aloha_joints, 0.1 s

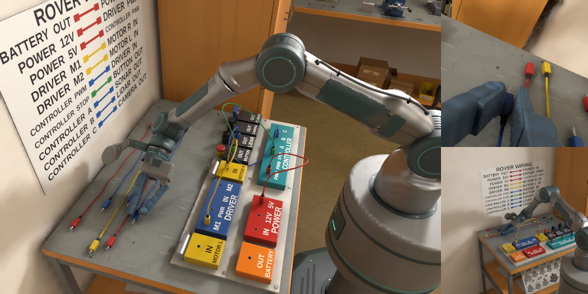R joints -1 64 74 72 66 39, 712 227 30, 6 87 -49, 99 1 13, 11. Torso joints 53. Base. Camera 391 710 726, 16 -75 -65, -97 -25 5
[-0.016, 1.112, 1.285, 1.262, 1.148, 0.678, 0.13, 0.053, 0.000, 0.000, 0.000]

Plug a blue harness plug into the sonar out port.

[-0.009, 1.081, 1.295, 1.247, 1.160, 0.699, 0.00, 0.053, 0.000, 0.000, 0.000]
